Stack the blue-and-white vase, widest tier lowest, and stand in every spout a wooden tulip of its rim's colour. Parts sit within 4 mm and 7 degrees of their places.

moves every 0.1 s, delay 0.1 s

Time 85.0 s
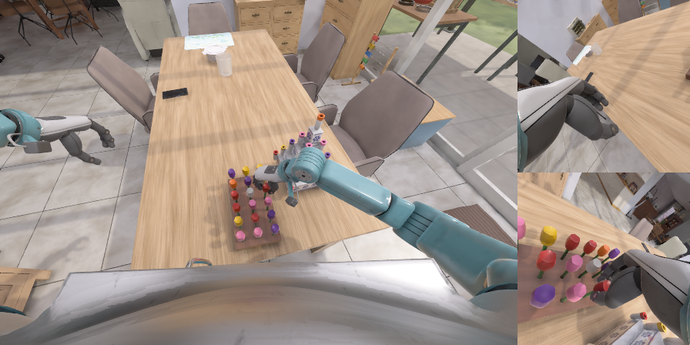C557 R503635323500600500413500548020t517527625i521562624m503562624e587595278 L394590326500600500494500400041t515481624i521425626m504425625e362536236 E498557

R507465503
R517464504
R526465506
R533470508
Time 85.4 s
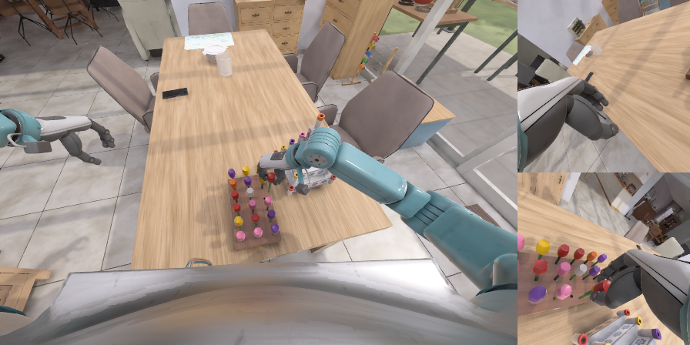C557 R508620325500600500413500548020t517527625i521562624m503562624e591591282 L394590326500600500494500400041t515481624i521425626m504425625e362536236 E498557

R536475509
R534484508
R529493507
R522502505
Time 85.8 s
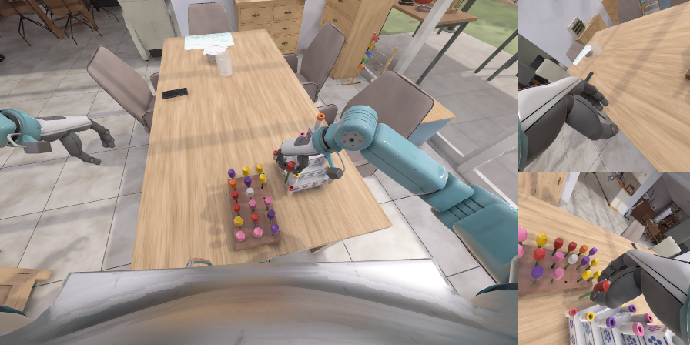C557 R522611328500600500412500548020t517527625i520562624m503562624e601583281 L394590326500600500494500400041t515481624i521425626m504425625e362536236 E498557

R514508503
R507510502
R502510501
R500507500
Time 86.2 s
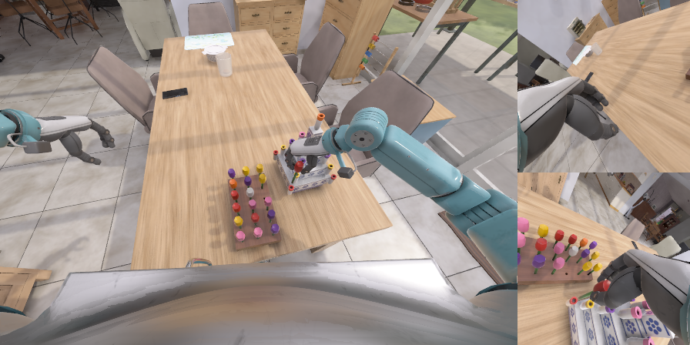C557 R528614330500600500413500548020t517527625i520562624m503562624e606581278 L394590326500600500494500400041t515481624i521425626m504425625e362536236 E498557

hold
hold
hold
R499502500499500499500
R499504499498500499500
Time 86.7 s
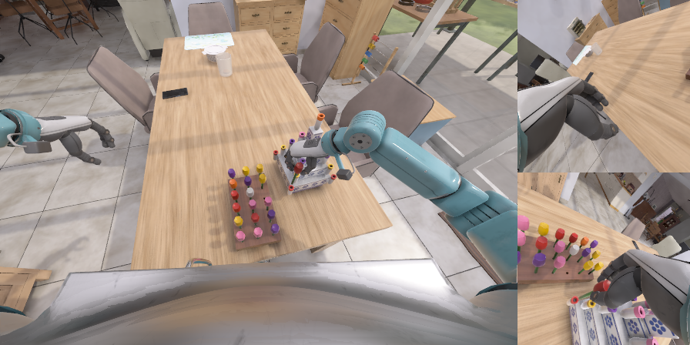C557 R528615330500600500413500548020t517527625i520562624m503562624e606582278 L394590326500600500494500400041t515481624i521425626m504425625e362536236 E498557

R499507499497500499500
R500509499498500499500
R500510499499500499500
R500513500
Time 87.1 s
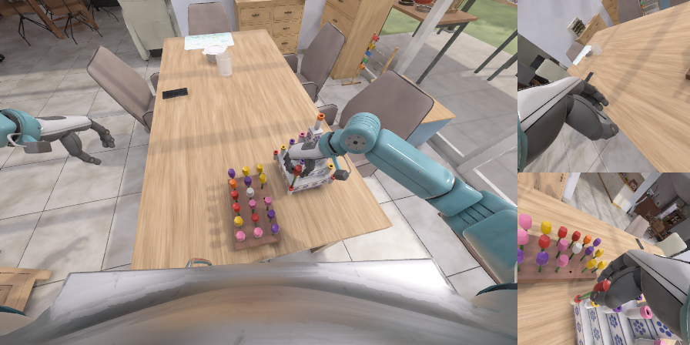C557 R528618329502600497413503548020t517527625i520562624m503562624e605583278 L394590326500600500494500400041t515481624i521425626m504425625e362536236 E498557

R500518500
R500522500
R499521500
R500518500
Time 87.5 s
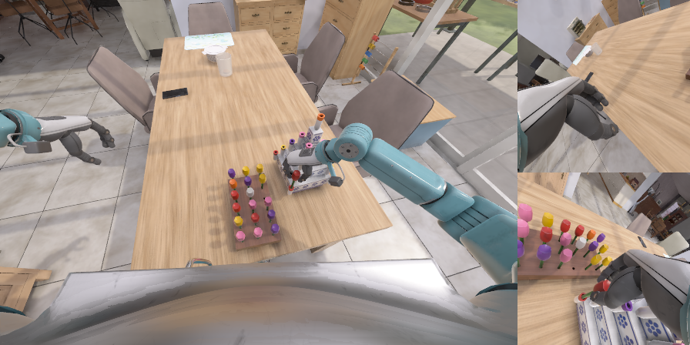C557 R528626329502600496413504548020t517527625i520562624m503562624e604585276 L394590326500600500494500400041t515481624i521425626m504425625e362536236 E498557

R500512500
R500507500
hold
hold
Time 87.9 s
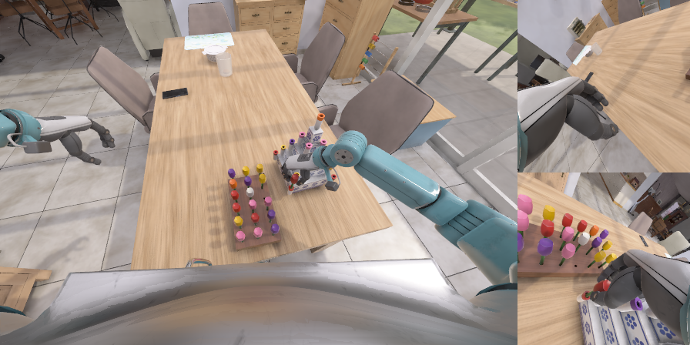C557 R527631329502600496413504548020t517527625i520562624m503562624e603587275 L394590326500600500494500400041t515481624i521425626m504425625e362536236 E498557

hold
Rt499502500i500501501m501501501
Rt500501500i500499500m500499500
R500495500t500499500i500501500m500501500
R500489500t500499499i500501499
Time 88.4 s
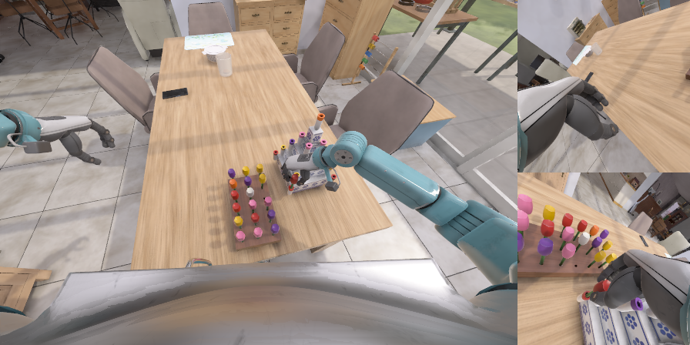C557 R527631329502600496413504548022t517526625i521563625m503564625e603587275 L394590326500600500494500400041t515481624i521425626m504425625e362536236 E498557

R500483500t500498500i500503500m500502500
R500479500t500497500i500503500m500503500
R496481499t499494500i500507501m500509500
R491485497t499495500
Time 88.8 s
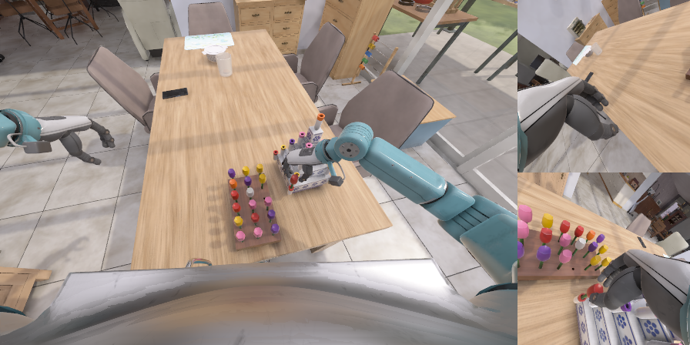C557 R527623329502600497413503548027t517524625i521566625m503566625e604585277 L394590326500600500494500400041t515481624i521425626m504425625e362536236 E498557

R481490494500499500500t499497500i500506501
R471495492m501502500
R461499491501498501500t499500500
R455502491501497501500
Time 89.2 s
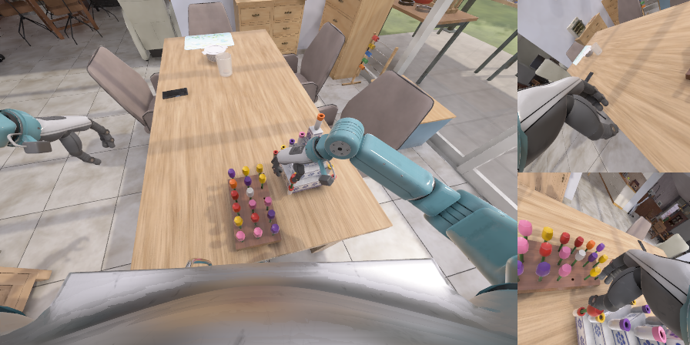C557 R518620326502600497412503547038t516520625i521573626m504573625e599586280 L394590326500600500494500400041t515481624i521425626m504425625e362536236 E498557

R452505491501497501500
R451508492501497501500
R452510493501497501500
R453510493502497501500
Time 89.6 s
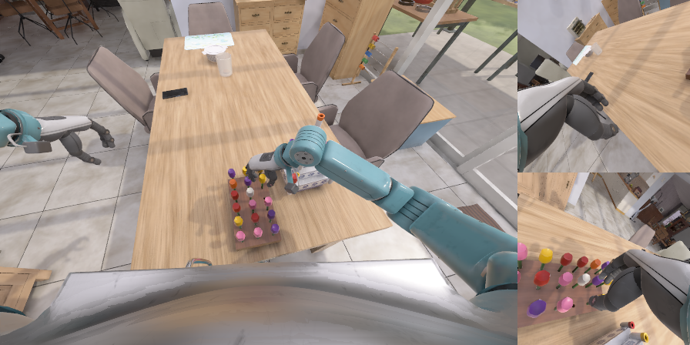C557 R497622323501600498410502543038t515520625i521573626m504573625e584592285 L394590326500600500494500400041t515481624i521425626m504425625e362536236 E498557

R458511493
R465512492501498501500
R474512492
R482512494
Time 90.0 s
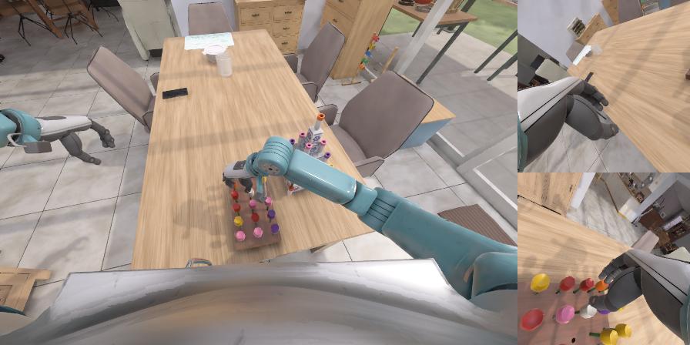C557 R480627319500600500408500540038t515520625i521573626m504573625e569595287 L394590326500600500494500400041t515481624i521425626m504425625e362536236 E498557

R490511496
R496509498500499500500
R499506500
hold
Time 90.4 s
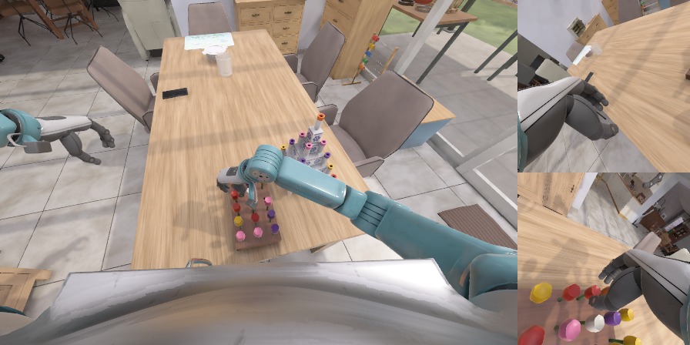C557 R476631318500600500408500539038t515520625i521573626m504573625e565597286 L394590326500600500494500400041t515481624i521425626m504425625e362536236 E498557

hold
hold
R500506500
R500512500
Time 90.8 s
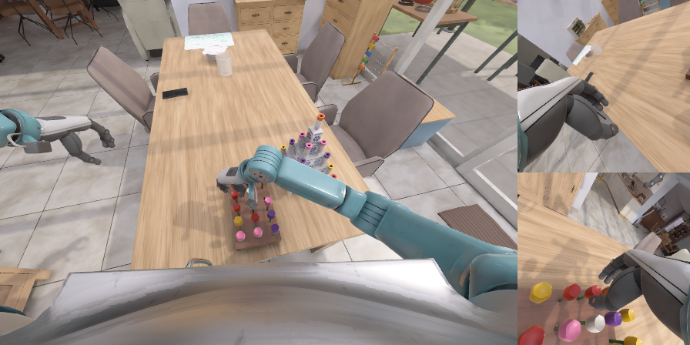C557 R476632318500600500408500539038t515520625i521573626m504573625e565597286 L394590326500600500494500400041t515481624i521425626m504425625e362536236 E498557

R500516500
R500518501
R500516501
R500511500
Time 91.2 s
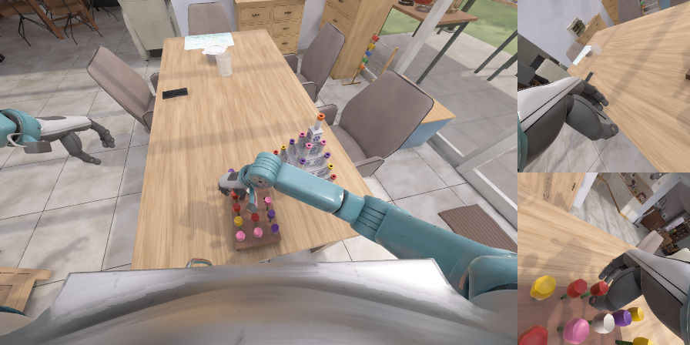C557 R476639318500600500408500539038t515520625i521573626m504573625e565598284 L394590326500600500494500400041t515481624i521425626m504425625e362536236 E498557

R500505499
hold
R500500500501501500500
hold
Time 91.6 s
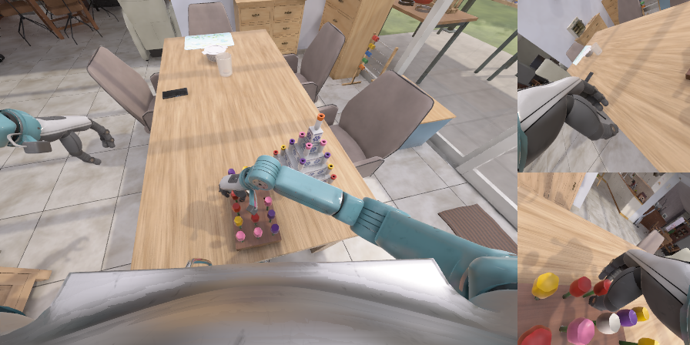C557 R476641318500600500408500540038t515520625i521573626m504573625e565599283 L394590326500600500494500400041t515481624i521425626m504425625e362536236 E498557

R500500500500500500500
hold
hold
Rt501509500i500493500m500493501
Rt501510500i500491500m500490501
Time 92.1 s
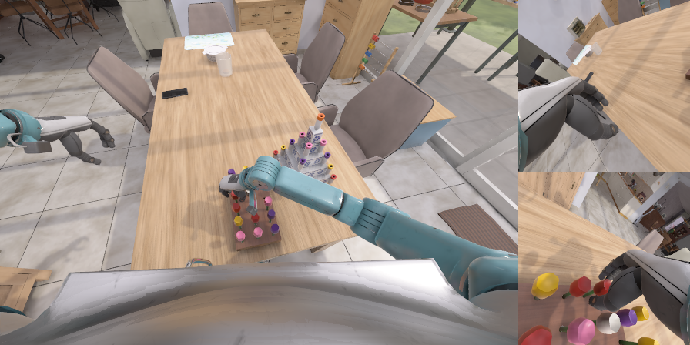C557 R476641318500600500408500540038t515520625i521573626m504573625e565599283 L394590326500600500494500400041t515481624i521425626m504425625e362536236 E498557

Rm500491500
hold
Rt500504500i501498500m500496499
Rt500507499i501497499m500495498
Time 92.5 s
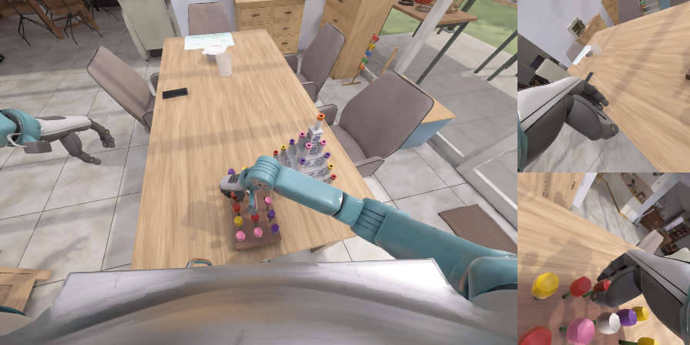C557 R476641318500600500408500540023t516527625i521565626m504565626e565599283 L394590326500600500494500400041t515481624i521425626m504425625e362536236 E498557

Rt500509498i501496499m500494498
Rt500511497i500495498m501493497
Rt500511496i500495498
Rt499511496i499495498m501492496
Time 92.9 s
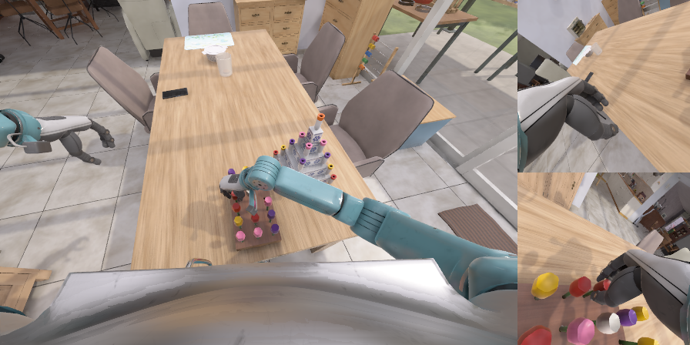C557 R476641318500600500408500540020t517529625i522564625m504564626e565599283 L394590326500600500494500400041t515481624i521425626m504425625e362536236 E498557

hold
hold
R500494500
R500488500
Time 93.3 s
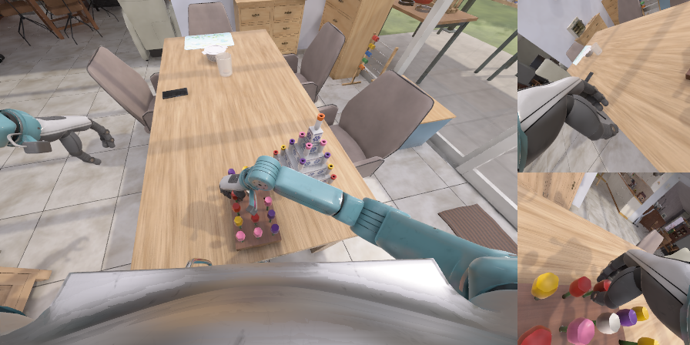C557 R476641318500600500408500540020t516528624i521563625m505563625e565599283 L394590326500600500494500400041t515481624i521425626m504425625e362536236 E498557

R500479500
R501470501500501500500
R502460500500504500500
R505454500500507500500
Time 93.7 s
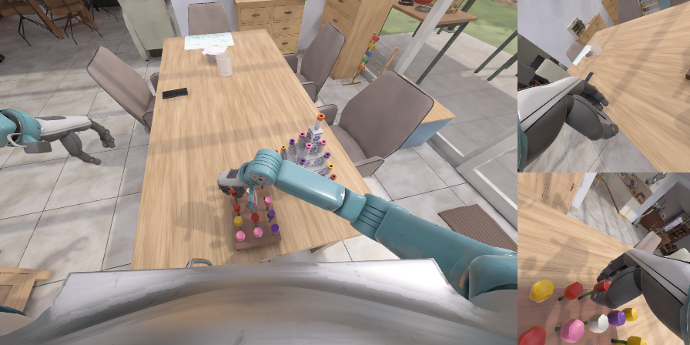C557 R476632318500600500409500540020t516528624i521563625m505563625e565597285 L394590326500600500494500400041t515481624i521425626m504425625e362536236 E498557

R510451500500510500500
R517452501499512500500
R526456502499514500500
R533461503500516499500
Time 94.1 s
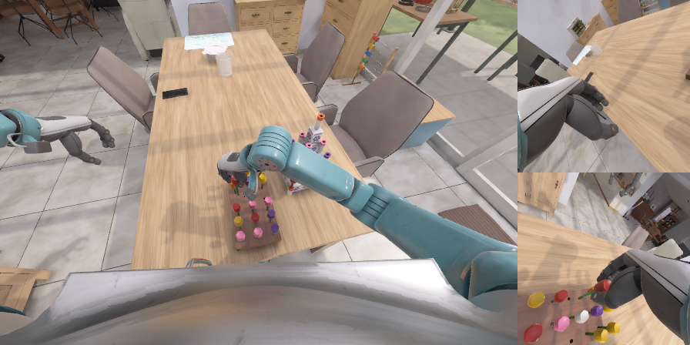C557 R480612318500600500415500553020t516528624i521563625m505563625e565594290 L394590326500600500494500400041t515481624i521425626m504425625e362536236 E498557

R539468505500517499500e519490507
R544474507500517500500
R546482508499517500500
R547488508499518499500
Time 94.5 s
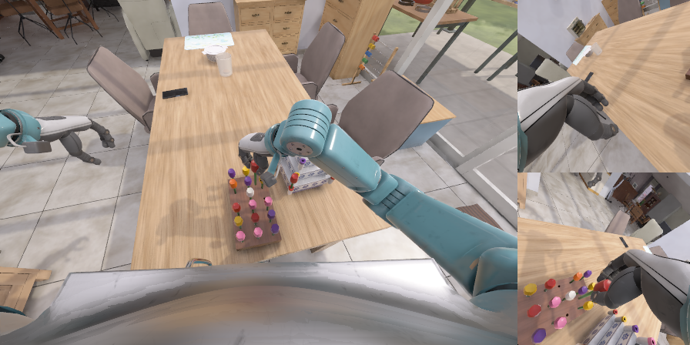C557 R497597320499600500430499572020t516528624i521563625m505563625e573590292 L394590326500600500494500400041t515481624i521425626m504425625e362536236 E498557

R547494509500518499500
R547498511500518499500
R547501512500518499500
R547503512500518499500
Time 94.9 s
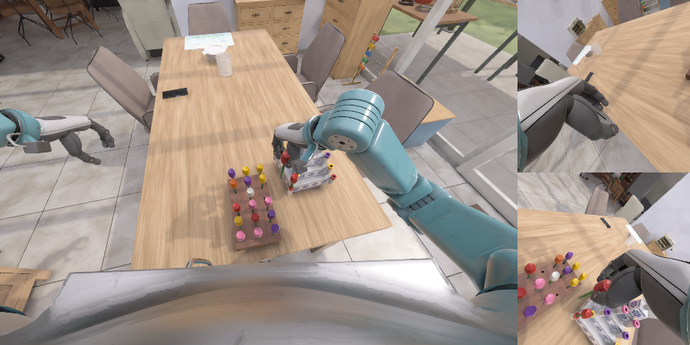C557 R517594324500600500452500588020t516528624i521563625m505563625e586589288 L394590326500600500494500400041t515481624i521425626m504425625e362536236 E498557

R547506512500518500500
R547508514500518500500
R548511515500517499500
R548513516500517499500
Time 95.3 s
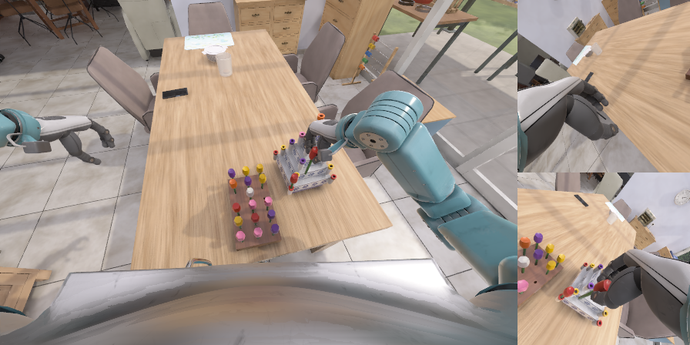C557 R538596330500600500477500597020t516528624i521563625m505563625e598588279 L394590326500600500494500400041t515481624i521425626m504425625e362536236 E498557

R548516516500516500500
R546518516500514500500
R541519515500512499500
R535520513500510499500
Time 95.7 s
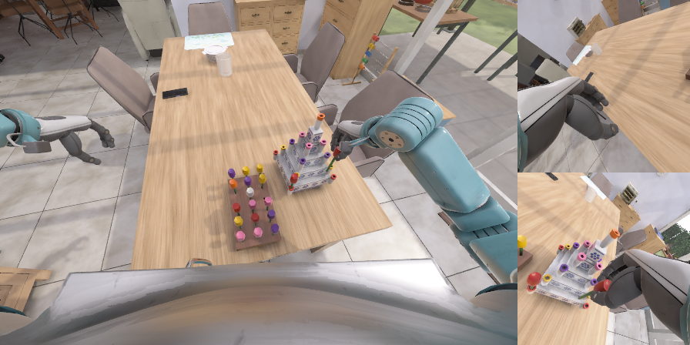C557 R558603337500600499501501600020t516528624i521563625m505563625e608586269 L394590326500600500494500400041t515481624i521425626m504425625e362536236 E498557

R526520510500508500500
R517520507500505500500
R509517504501503499500
R503513501
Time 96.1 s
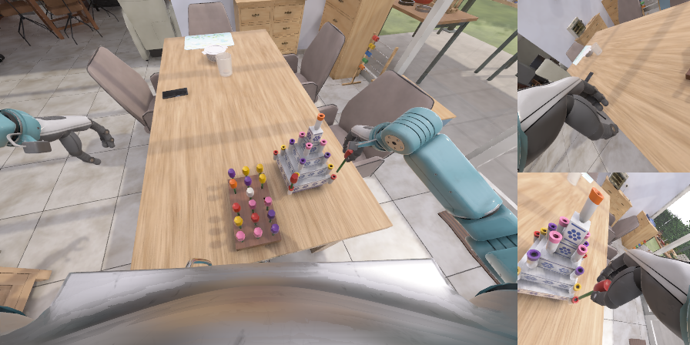C557 R570611342500600499513501599020t516528624i521563625m505563625e611586264 L394590326500600500494500400041t515481624i521425626m504425625e362536236 E498557

R499507500500500500500
R499503500
hold
hold
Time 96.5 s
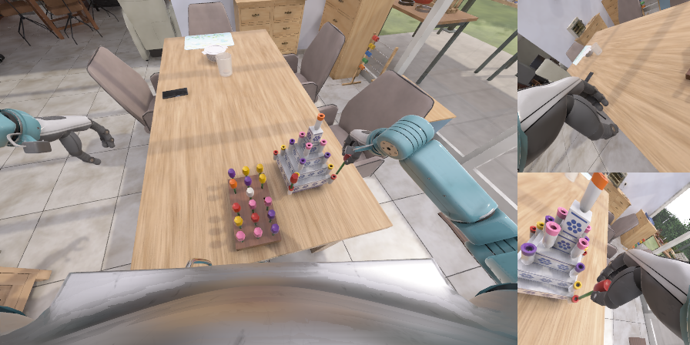C557 R571615342500600499514501599020t516528624i521563625m505563625e611587262 L394590326500600500494500400041t515481624i521425626m504425625e362536236 E498557

hold
R500504501
R500508502500500501500
R500512502
R500514501500500501500
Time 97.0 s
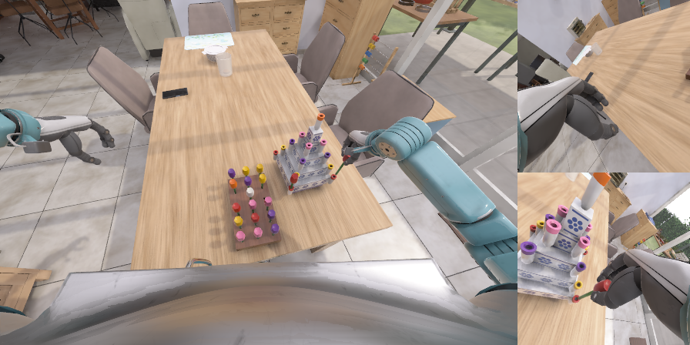C557 R571617342500600499514501599020t516528624i521563625m505563625e611587262 L394590326500600500494500400041t515481624i521425626m504425625e362536236 E498557

R499519500
R500523500
R500523500
R500519500
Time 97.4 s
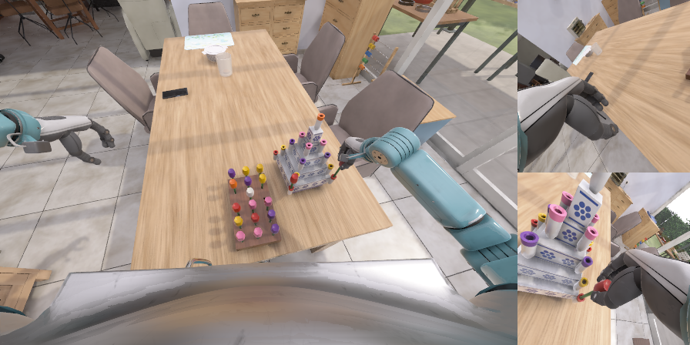C557 R570625343499600499514501599020t516528624i521563625m505563625e609589260 L394590326500600500494500400041t515481624i521425626m504425625e362536236 E498557

R500513499
R500507500
hold
hold
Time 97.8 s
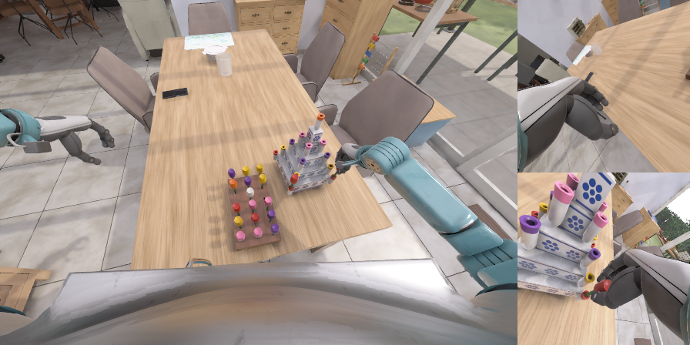C557 R571631343499600499514501599020t516528624i521563625m505563625e608591258 L394590326500600500494500400041t515481624i521425626m504425625e362536236 E498557

hold
hold
hold
Rt498502500i500500501m500500501
R500499500t500501500i500500501m500500501
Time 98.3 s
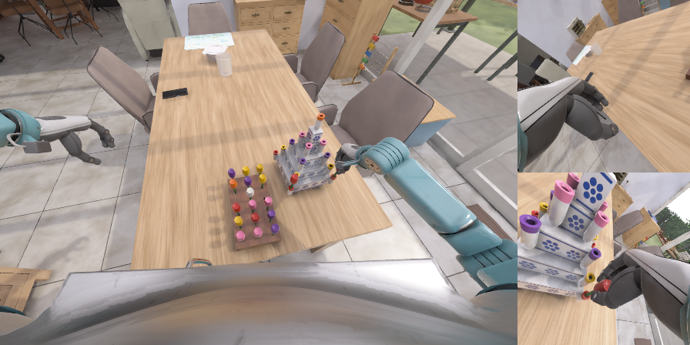C557 R570631343499600499514501599020t516528624i521563625m505563625e608591258 L394590326500600500494500400041t515481624i521425626m504425625e362536236 E498557

R500494500t500499500i500501500m500501500
R500487500t501499500i500501499
R499478500500499500500t500498500i500502499m500501499
R498471499500498500500t500498500i500503500m500502500
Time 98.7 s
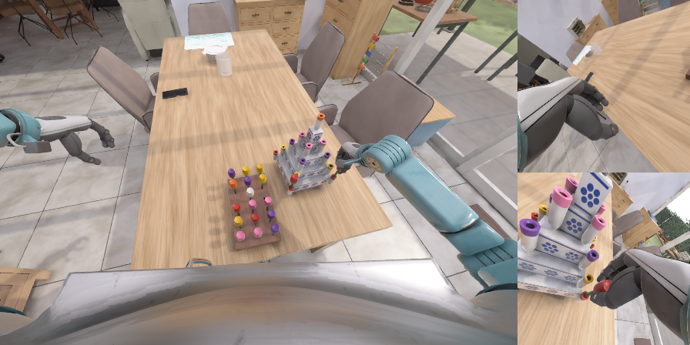C557 R570628342499600499514501599023t516526625i521564625m504565625e609590258 L394590326500600500494500400041t515481624i521425626m504425625e362536236 E498557

R493470495500496500500t500494500i500507501m500507500
R486473491500493500500t499495500m500507500
R475479485500490500500i500505500
R464485481500487500500i500503500
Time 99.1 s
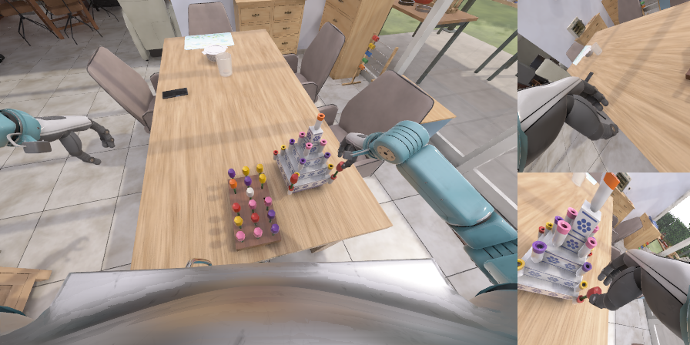C557 R567616340499600499507501600034t516522625i521570626m504571625e610587261 L394590326500600500494500400041t515481624i521425626m504425625e362536236 E498557

R457492479500484500500m500501500
R454498480499482500500
R454502482499481500500
R456504484500481500500
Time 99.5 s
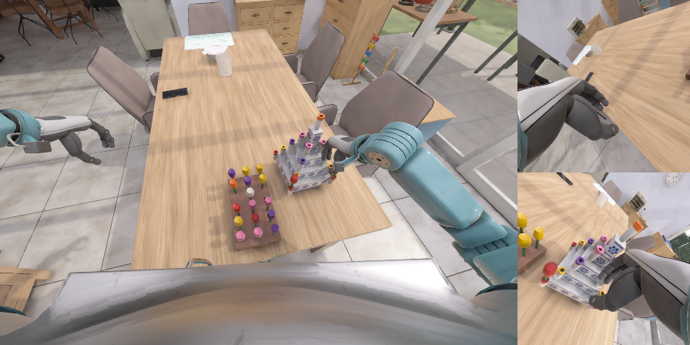C557 R550612332500600499485501599038t515520625i521573625m504573625e607590264 L394590326500600500494500400041t515481624i521425626m504425625e362536236 E498557

R458506485500482501500
R458507486500482501500
R459507487500481500500
R459507488500481500500
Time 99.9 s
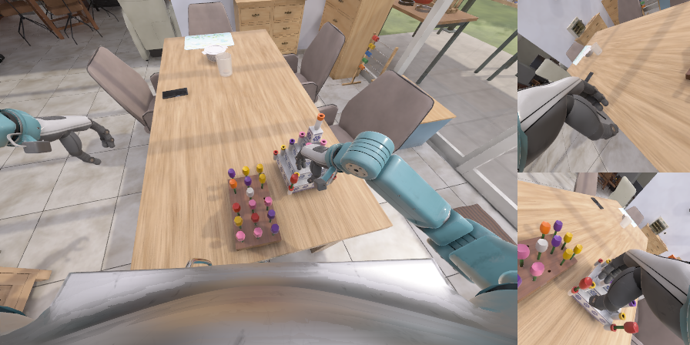C557 R531614325500600499458501591038t515520625i521573625m504573625e599594268 L394590326500600500494500400041t515481624i521425626m504425625e362536236 E498557

R459508488500482501500
R459509488500482501500
R458509487500481500500
R456509487500481500500
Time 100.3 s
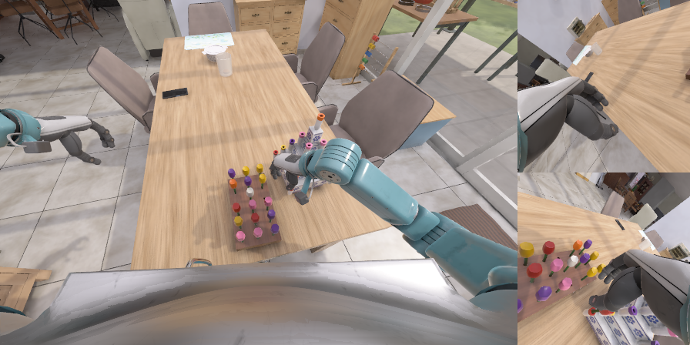C557 R514618320500600499435500576038t515520625i521573625m504573625e590597273 L394590326500600500494500400041t515481624i521425626m504425625e362536236 E498557

R454511486500482501500
R453513484500482501500
R455513483501484500500
R460513484500487500500
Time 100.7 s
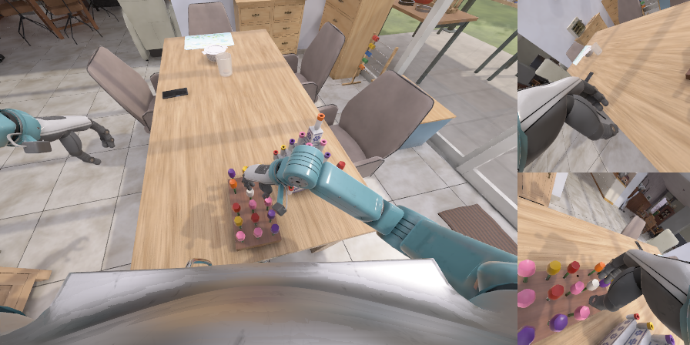C557 R494623313500600499416500555038t515520625i521573625m504573625e578600278 L394590326500600500494500400041t515481624i521425626m504425625e362536236 E498557

R468514487500491501500
R477514490500493501500
R488512493
R495510497500498500500
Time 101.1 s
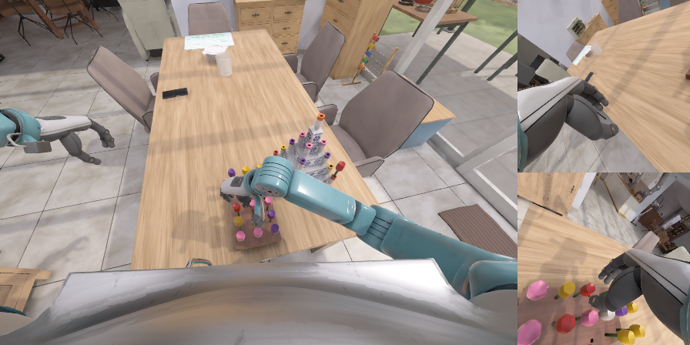C557 R480629308500600500409500541038t515520625i521573625m504573625e568601279 L394590326500600500494500400041t515481624i521425626m504425625e362536236 E498557

R499507499
R500504500
hold
hold
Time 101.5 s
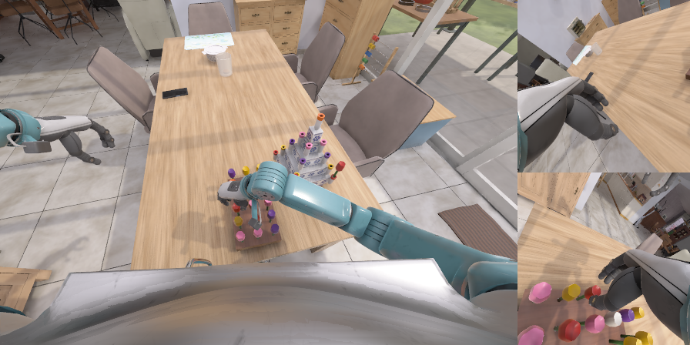C557 R478632307500600500408500539038t515520625i521573625m504573625e567602278 L394590326500600500494500400041t515481624i521425626m504425625e362536236 E498557

hold
R501505500
R501511499
R501516499
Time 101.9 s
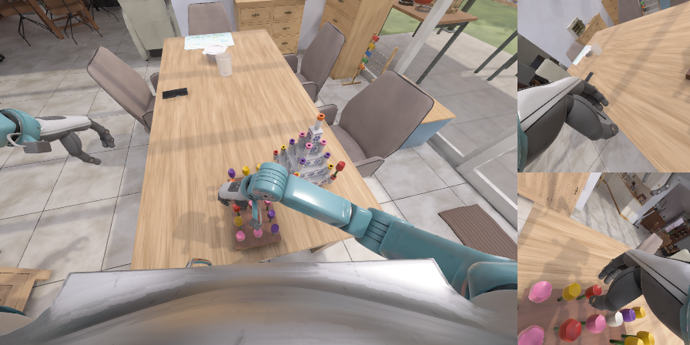C557 R478633307500600500408500539038t515520625i521573625m504573625e567602278 L394590326500600500494500400041t515481624i521425626m504425625e362536236 E498557

R500518500
R500515501
R500510501
R500505500
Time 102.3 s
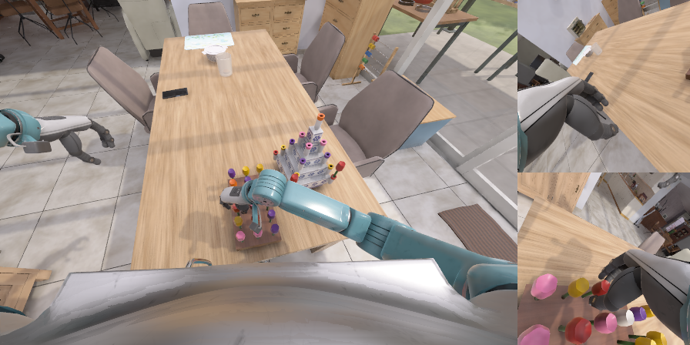C557 R478640307500600500408500539038t515520625i521573625m504573625e568603275 L394590326500600500494500400041t515481624i521425626m504425625e362536236 E498557

hold
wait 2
Rt501510500i500491500m500490500
hold
hold
